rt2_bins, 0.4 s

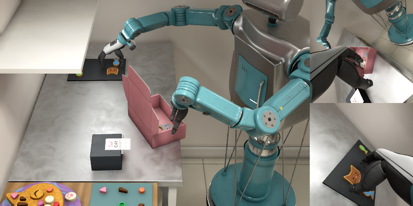R 570 -490 930, -2 -4 -100, 89 -45 0, 73, tips 15 3 124, 21 90 125, 4 91 126. L 573 148 1047, 29 -3 -96, 51 85 13, 62, tips 15 -9 124, 21 -85 125, 4 -85 126. Base. Camera 1133 1158 2015, -34 -72 -60, -90 43 0

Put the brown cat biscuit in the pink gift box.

0 128 128 122 128 128 130 66 128 129 128 128 126 128 128 127 128 128 128 128 128 128 128 89 128 128 128 128 128 128 128 128 128 128 128 128
